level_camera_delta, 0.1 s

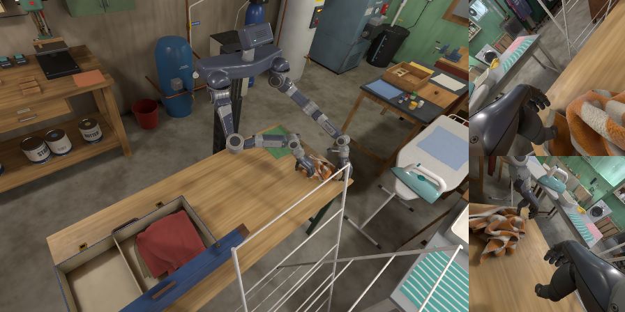R 491 1083 919, 0 100 0, 96 0 -29, 52, tips 15 13 125, 21 80 126, 4 80 126, -13 81 122, -28 82 109. L 773 1203 993, 0 100 0, -31 0 95, 43, tips 15 -18 124, 21 -75 125, 4 -76 125, -13 -76 121, -27 -78 109. Base. Camera 1235, 6 73 68, 100 -9 0

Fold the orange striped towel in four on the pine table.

R500500500500500500499t500499500i500500501m500500500r500499500l500500500 L501511499500500500501t500500500i500500500m500500500r500500500l500500500 B500500500
